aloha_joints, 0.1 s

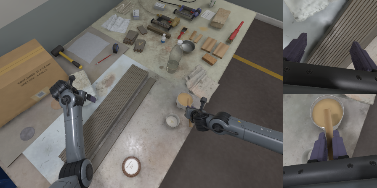R joints 57 55 -101 102 -17 -49 -65, 507 -292 168, 59 -8 -80, -14 -99 0, 17. L joints 19 -3 14 85 32 -94 131, 548 327 207, 19 -13 -97, -8 -99 12, 94. Torso joints 638. Base. Head 0 64. Camera 222 0 950, 44 0 -90, 0 -100 0
[0.330, -0.061, 0.248, 1.482, 0.557, -1.640, 2.289, 1.00, 0.986, 0.966, -1.770, 1.780, -0.290, -0.847, -1.141, 0.18, 0.638, 0.000, 0.000, 0.000, 0.001, 1.116]

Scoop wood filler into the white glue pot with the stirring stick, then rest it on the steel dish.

[0.330, -0.061, 0.248, 1.482, 0.557, -1.641, 2.289, 1.00, 0.987, 0.962, -1.759, 1.775, -0.323, -0.840, -1.124, 0.00, 0.638, 0.000, 0.000, 0.000, 0.002, 1.116]
